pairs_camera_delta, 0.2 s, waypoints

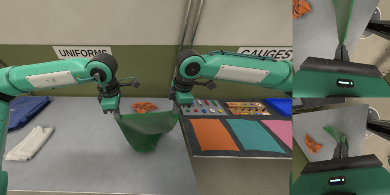R 128 58 429, 0 77 64, 4 64 -77, 4. L -123 74 417, 0 76 65, 10 65 -76, 3. Base. Head 0 40. Camera 1476, 0 -76 -64

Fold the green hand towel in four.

R: position x=-2 y=+5 z=-31 rotation rx=-0.1 ry=-1.7 rz=-1.5 grip=+2 | L: position x=-3 y=+0 z=-25 rotation rx=-0.4 ry=+1.7 rz=+1.9 grip=-3 | base forward=+0 left=-1 turn_left=+0.0 | head pan=-0.3 tilt=+0.0
